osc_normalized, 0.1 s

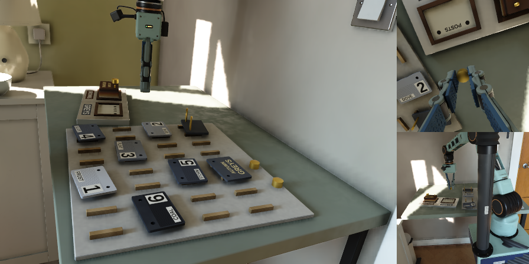R 532 229 97, 0 0 -100, 33 94 0, 20. Base. Camera 195 -588 319, 50 78 -37, 86 -50 11

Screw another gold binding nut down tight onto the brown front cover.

[-0.043, 0.125, 0.001, 0.001, -0.002, 0.292, 0.80, 0.000, 0.000, 0.000]
